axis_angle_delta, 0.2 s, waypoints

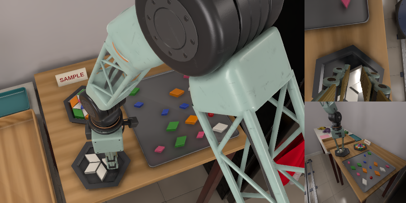R 646 233 70, 1 -1 -100, -97 26 -1, 26. Camera 184 320 1026, 53 -25 -81, -38 -92 4

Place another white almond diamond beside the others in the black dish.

position: 0.0 0.0 -0.1; rotation: 0.67 0.70 0.23 0.8; gripper: 2.5
